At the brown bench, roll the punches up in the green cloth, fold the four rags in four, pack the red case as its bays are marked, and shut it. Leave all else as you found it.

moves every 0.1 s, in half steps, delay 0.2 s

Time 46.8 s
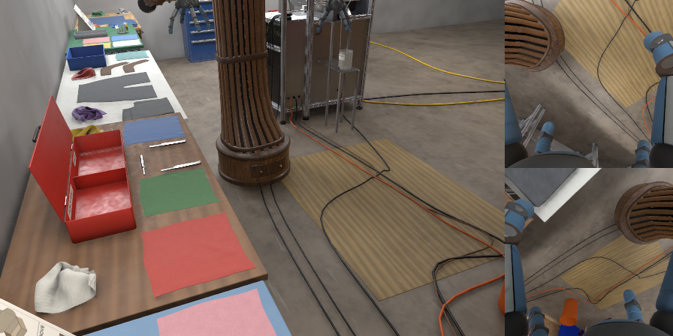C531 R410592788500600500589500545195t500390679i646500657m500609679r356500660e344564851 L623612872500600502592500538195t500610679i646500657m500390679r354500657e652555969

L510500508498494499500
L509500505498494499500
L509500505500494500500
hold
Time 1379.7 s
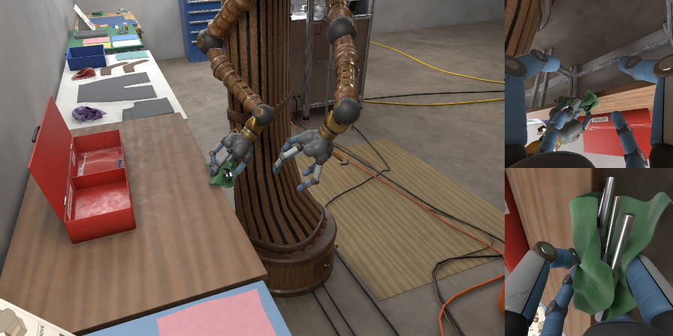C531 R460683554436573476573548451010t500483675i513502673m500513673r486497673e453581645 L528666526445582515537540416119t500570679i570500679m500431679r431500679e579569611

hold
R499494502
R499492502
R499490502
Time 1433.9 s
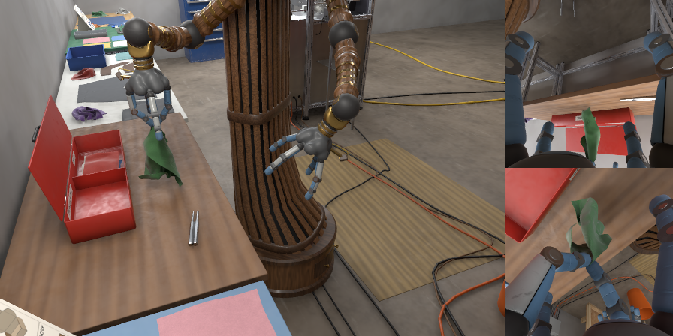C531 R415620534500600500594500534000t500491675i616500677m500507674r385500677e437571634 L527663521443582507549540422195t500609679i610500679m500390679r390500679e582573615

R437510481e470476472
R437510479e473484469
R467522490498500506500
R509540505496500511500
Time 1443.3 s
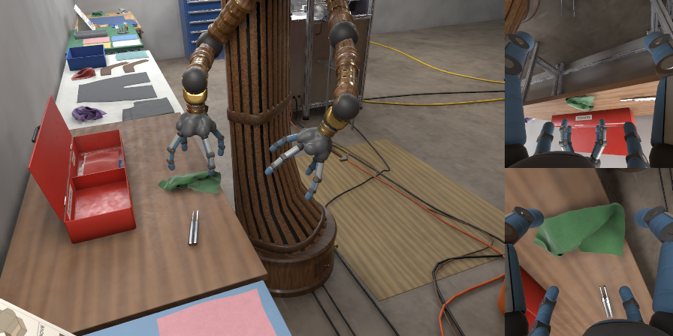C531 R446657538491600502558507419171t500405679i595500679m500595679r405500679e453583641 L527663521443582507549540422195t500609679i610500679m500390679r390500679e582573615

R502504501t500507500i489500500m500488500r511500500
R502504501502498501500t500508500i488500500m500488500r511500500
R500502500t500508500i488500500m500488500r511500500
R500502500t500509500i488500500m500488500r511500500
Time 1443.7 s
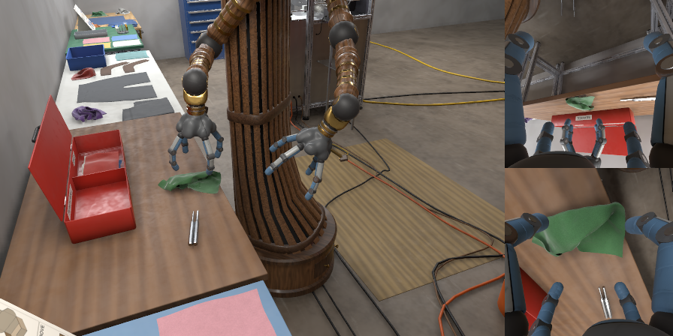C531 R446658537491600502559507420146t500414679i580500679m500579679r421500679e453583640 L527663521443582507549540422195t500609679i610500679m500390679r390500679e582573615

R502504501501498498500t500509500i488500500m500488500r512500500
R502504501t500509500i488500500m500488500r512500500
R500502500t500509500i488500500m500488500r512500500
R501502498500498500500t500511500i488500500m500488500r512500500
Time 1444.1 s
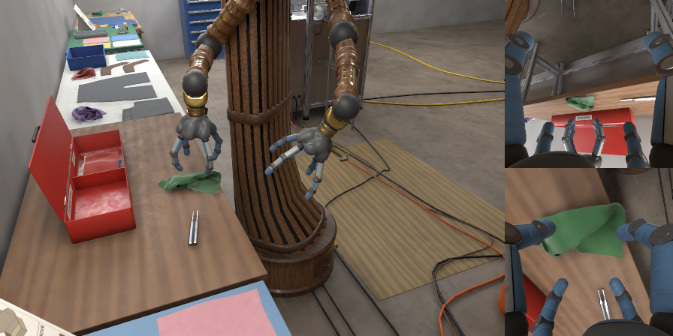C531 R446659537492600503560508421120t500425679i565500679m500564679r434500679e452583639 L527663521443582507549540422195t500609679i610500679m500390679r390500679e582573615

R501504498t500512500i488500500m500488500r513500500
R500504500502498501500t500512500i487500500m500488500r513500500
R499502502t500512500i487500500m500488500r513500500
R500502500t500513500i487500500m500487500r513500500
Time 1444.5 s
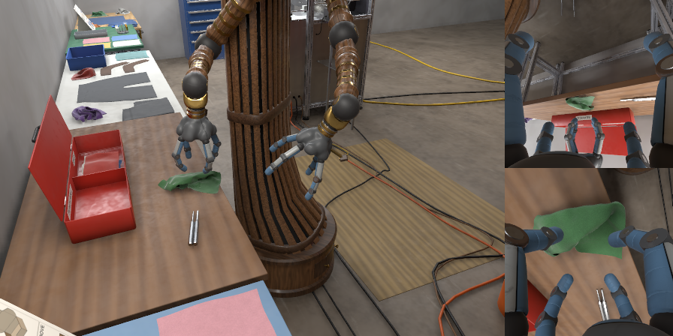C531 R446660536492600504561508421091t500439679i550500679m500550679r449500679e452584638 L527663521443582507549540422195t500609679i610500679m500390679r390500679e582573615

R502504501500498500500t500513500i493500500m500489500r511500500
R502504501t500513500i494500500m500494500r506500500
R500502500t500513500i495500500m500495500r505500500
R500502500t500502499i495500498m500495498r505500498
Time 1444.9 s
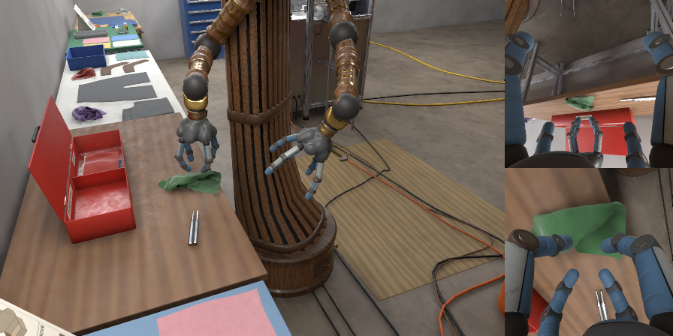C531 R446661536491600504562509422061t500455679i538500679m500536679r464500679e452584637 L527663521443582507549540422195t500609679i610500679m500390679r390500679e582573615

R502502501502498501500t500505497i488500496m500488496r512500496
R502504501t500505500i498500500m500499500r502500500
R500504500500498500500t500504499i498500499m500498499r502500499
R500502500t500498501i503500502m500503502r497500502
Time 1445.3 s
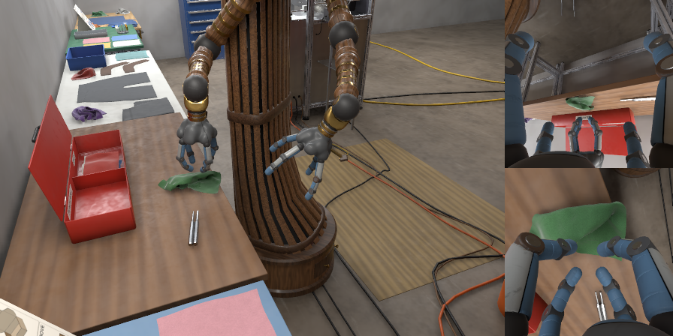C531 R446662535491599505563510423044t500464677i529500677m500528677r472500677e451584636 L527663521443582507549540422195t500609679i610500679m500390679r390500679e582573615

R502502501501498498500t500502501i500500501m500501501r499500501
R502502501
R500504500502498501500t500504500i498500500m500499500r501500500
R500504500t500502499i497500499m500497499r504500499
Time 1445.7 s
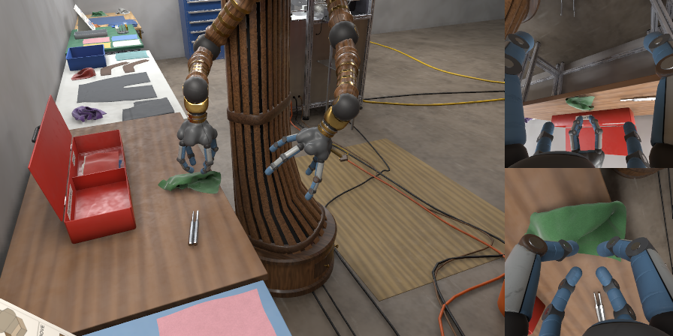C531 R447663535492600505564509424044t500467679i530500679m500530678r470500679e451584635 L527663521443582507549540422195t500609679i610500679m500390679r390500679e582573615

R500504500t500505498i491500497m500491497r509500497
R500502500500498500500t500501500i501500500m500501500r500499500
R500502500t500504499i496500498m500496498r504500498
R502502501500498500500t500499501i502500502m500502502r498500502
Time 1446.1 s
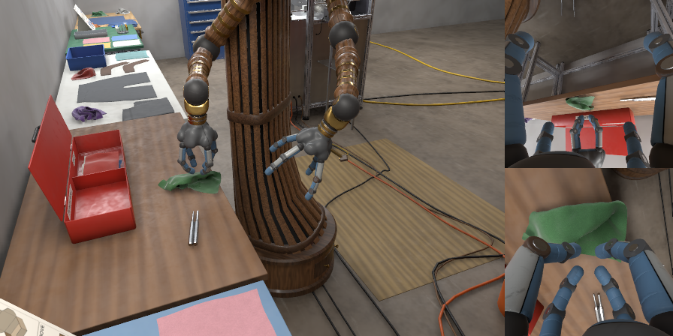C531 R447664534491599506565510424034t500472678i525500677m500525677r475500677e451584634 L527663521443582507549540422195t500609679i610500679m500390679r390500679e582573615

R502502501i501500501m500501501r499500501
R500504500t500504499i495500498m500495498r505500498
R500504500503498499500t500503501i498500501m500498501r501500501
R501502498t500501499i498500499m500498499r502500499
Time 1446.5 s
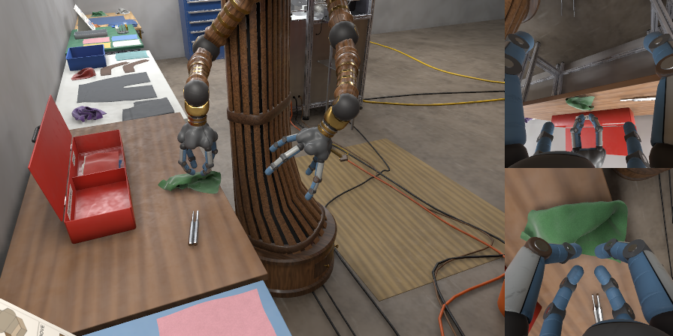C531 R447665534491599506566511425035t500471678i526500678m500526678r474500678e450585633 L527663521443582507549540422195t500609679i610500679m500390679r390500679e582573615

R500502500t500499501i502500502m500503502r498500502
R500504500500498500500t500501500i499500500m500499500r501500500
R502504501t500506498i493500497m500493497r507500497
R502502501t500503500i498500500m500498500r502500500
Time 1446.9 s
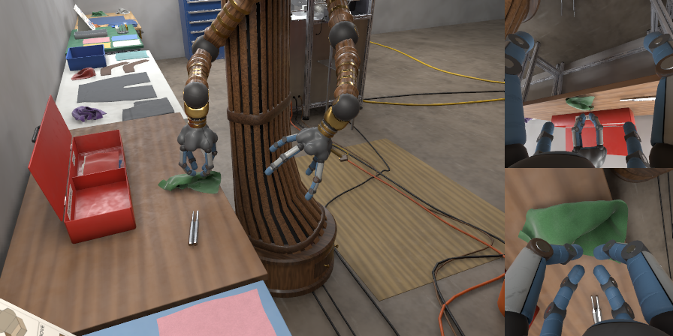C531 R447666533492599508566511426031t500474678i524500678m500525678r476500678e450585632 L527663521443582507549540422195t500609679i610500679m500390679r390500679e582573615

R502502501500498500500t500502499i497500499m500498499r503500499
R500502500t500498501i503500502m500503502r497500502
R500504500502498501500t500499501i501500501m500501501r499500501
R501504498t500504499i494500498m500495498r506500498
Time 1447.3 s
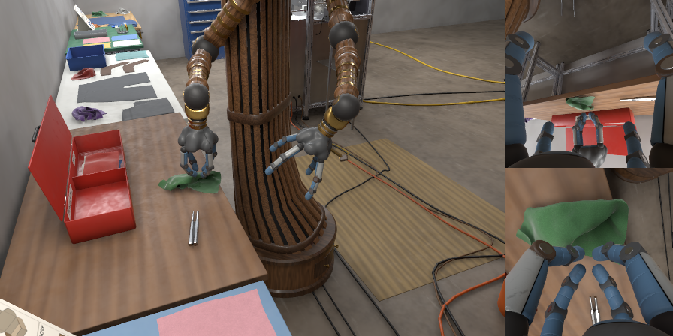C531 R447667533492599508568511427024t500478677i521500677m500521677r480500677e450585631 L527663521443582507549540422195t500609679i610500679m500390679r390500679e582573615

Rt500503501i499500501m500498501r501500501
R499500502t500503499i496500498m500496498r504500498
Rt500499501i502500502m500503502r498500502
Rt500500501m500501501
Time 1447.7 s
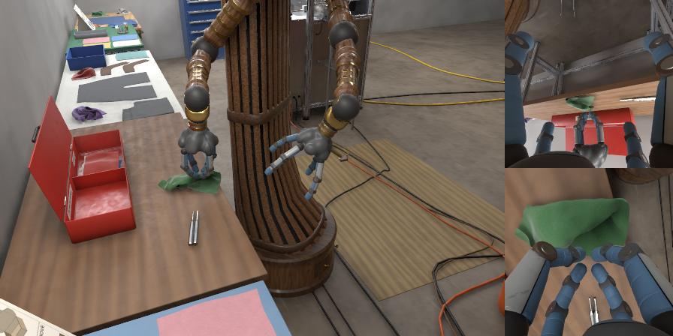C531 R447668532491599509568512428020t500480678i519500678m500519678r481500678e449585630 L527663521443582507549540422195t500609679i610500679m500390679r390500679e582573615

hold
R501500503
R501502503
R499506502
R499508502
R501508503
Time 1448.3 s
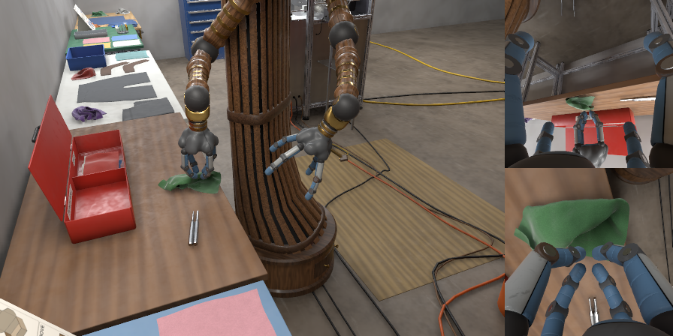C531 R447668532491599509568512428021t500480679i520500679m500520679r480500679e450585630 L527663521443582507549540422195t500609679i610500679m500390679r390500679e582573615

R501508503502498501500
R499508502
R500508500
R502508501
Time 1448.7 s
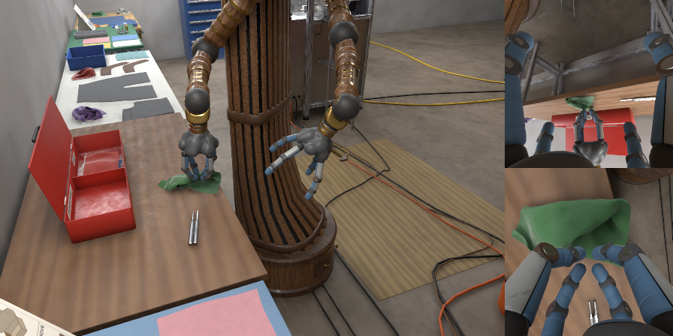C531 R447670532491599509568513428021t500480679i520500679m500520679r480500679e450586629 L527663521443582507549540422195t500609679i610500679m500390679r390500679e582573615

R501508503499500502500
R499508502
R499508502
R501508503502500501500
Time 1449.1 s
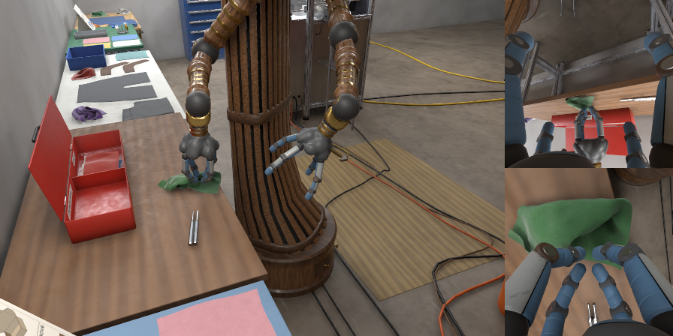C531 R447672532490599510568514428021t500480679i520500679m500520679r480500679e450586629 L527663521443582507549540422195t500609679i610500679m500390679r390500679e582573615

R501508503
R499508502
R499512504
R499514504
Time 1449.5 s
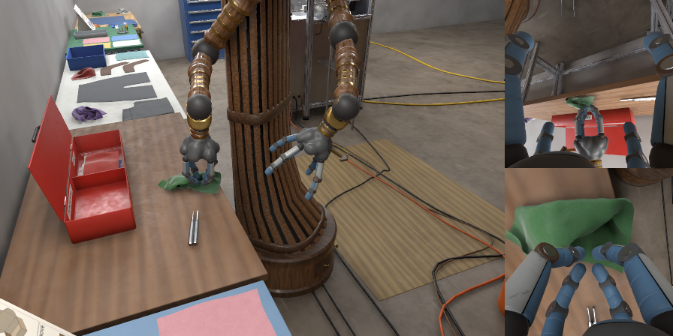C531 R448675532490599510568515428021t500480679i520500679m500520679r480500679e450587628 L527663521443582507549540422195t500609679i610500679m500390679r390500679e582573615

R499514502
R500514500
R499516502
R499514504t500498500i502500500m500502501r498500500
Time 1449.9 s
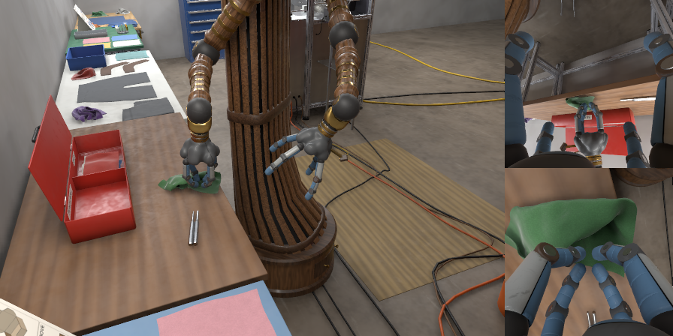C531 R447678532490599511568515428021t500480679i520500679m500520679r480500679e451587627 L527663521443582507549540422195t500609679i610500679m500390679r390500679e582573615

R500508504498502499500t500497500i503500500r497500500
R499502504496504499500t500498500i501500500m500502500r498500500
R498498506497504497500t500496500i504500500m500505500r496500500
R498498506497504497500t500499500i502500500m500503500r498500500
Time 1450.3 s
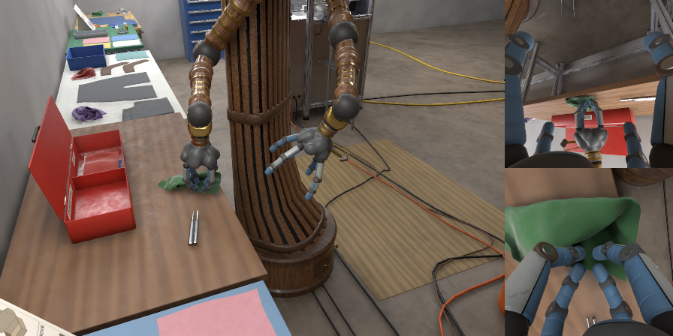C531 R447681532490599510568514428024t500478679i522500679m500521679r478500679e452588627 L527663521443582507549540422195t500609679i610500679m500390679r390500679e582573615

R496498505t500495500i506500500m500506500r494500500
R498498506498502499500t500499500i502500500m500502500r498500500
R498498506499502497500t500494500i506500500m500506500r494500500
R498498506497502497500t500498500i502500500m500502500r498500500
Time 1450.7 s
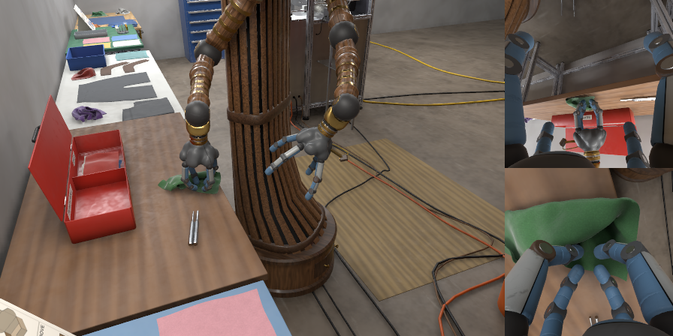C531 R447681533492599508566512426031t500475679i525500679m500525679r475500679e452588629 L527663521443582507549540422195t500609679i610500679m500390679r390500679e582573615

Rt500493500i507500500m500506500r493500500
R498498506498502499500t500499500i502500500m500502500r498500500
Rt500494500i507500500m500507500r494500500
R496498505498502499500t500498500i502500500m500502500r498500500
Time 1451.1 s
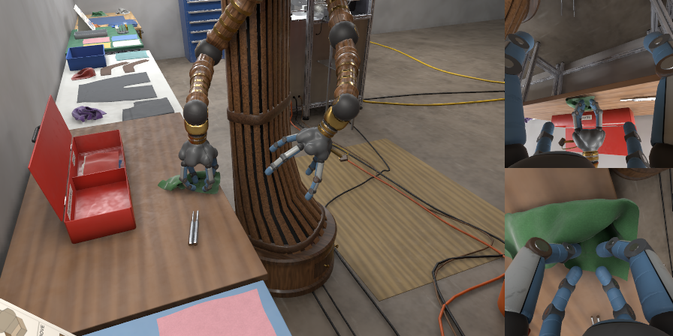C531 R446681533494600507565510425040t500470679i530500679m500530679r470500679e453588631 L527663521443582507548540422195t500609679i610500679m500390679r390500679e582573615

R496498505t500493500i507500500m500507500r493500500
R498498506498502499500t500498500i502500500m500502500r498500500
R498498506t500494500i506500500m500506500r493500500
Rt500499500i502500500m500502500r498500500
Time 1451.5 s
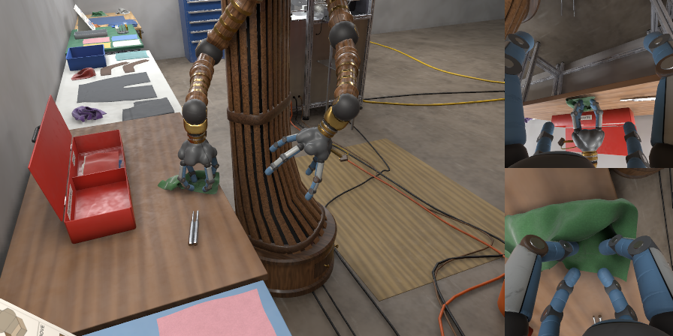C531 R446680534494600506564509424050t500465679i535500679m500535679r465500679e453588632 L527663521443582507549540422195t500609679i610500679m500390679r390500679e582573615

R498498506t500494500i507500500m500507500r493500500
R498500506499502497500t500498500i502500500m500502500r498500500
R496500505t500493500i506500500m500507500r494500500
Rt500498500i502500500m500502500r498500500
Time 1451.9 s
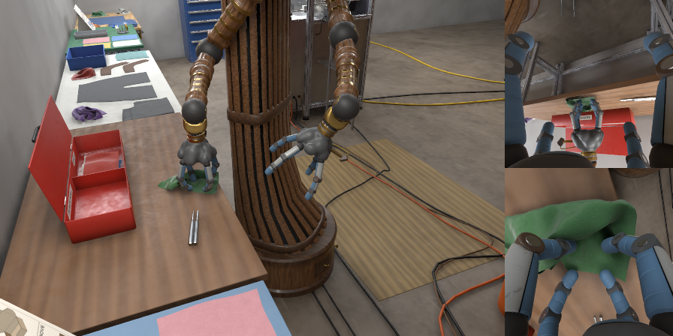C531 R445680535494600506564508423060t500460679i540500679m500540679r460500679e453587633 L527663521443582507549540422195t500609679i610500679m500390679r390500679e582573615

R498498506t500494500i507500500m500507500r493500500
R498498506t500499500i502500500m500502500r498500500
R498498506498502499500t500494500i507500500m500506500r493500500
Rt500498500i502500500m500501500r498500500
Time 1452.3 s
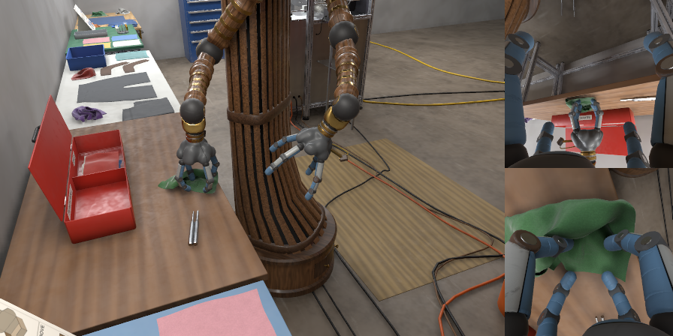C531 R445681535496600505563507423071t500455679i545500679m500545679r455500679e454587633 L527663521443582507549540422195t500609679i610500679m500390679r390500679e582573615

R498500506t500493500i506500500m500506500r494500500
Rt500499500i501500500m500502500r499500500
R496500505t500494500i506500500m500507500r494500500
Rt500494500i507500500m500507500r493500500
